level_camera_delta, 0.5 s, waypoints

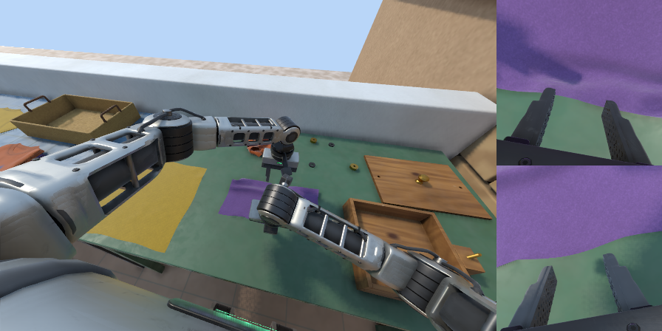R 67 479 210, 6 96 27, 98 0 -22, 50. L 102 482 367, -1 100 -4, -98 0 21, 50. Base. Head 14 48. Camera 546, 0 74 67, 100 0 0

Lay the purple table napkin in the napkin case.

R500552521511504497500 L499549516501507500500 B500500500
